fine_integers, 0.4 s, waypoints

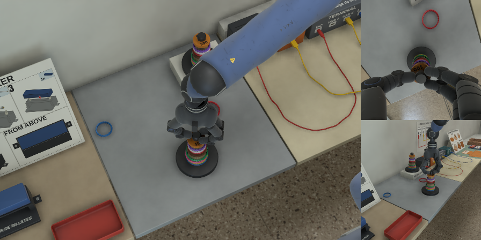R 634 44 144, 0 1 -100, -69 -73 -1, 17, tips 0 -22 159, 15 17 160, -15 18 160. Base. Camera 46 493 1584, 40 -27 -88, -61 -79 -3
63424,4443,14373,-29078,11607,-4,1718,0,-2239,15877,1517,1658,15992,-1517,1801,15982,0,0,0

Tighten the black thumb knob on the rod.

63381,4333,14375,-22433,21875,35,226,0,-1698,15567,1517,1303,15808,-1517,1329,15826,-3,3,-2
